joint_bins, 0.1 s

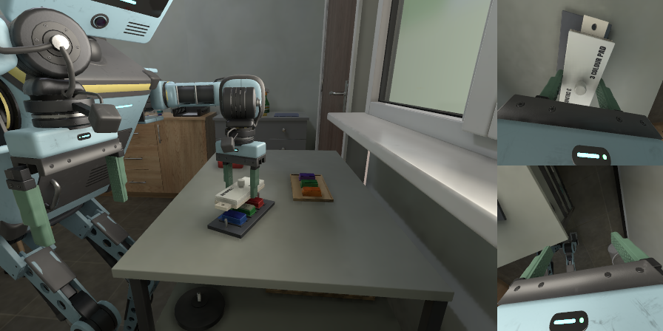R joints 135 66 -87 131 103 -97 66, 390 -276 153, 0 0 -100, 0 -100 0, 110. L joints 124 18 -92 94 91 -88 -27, 511 35 68, 0 -1 -100, -98 21 0, 59. Torso joints 308. Base. Camera 697 -515 320, -28 91 -31, 96 29 -2

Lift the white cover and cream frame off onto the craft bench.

128 128 128 128 128 128 128 255 130 136 127 145 129 129 137 104 128 128 128 128
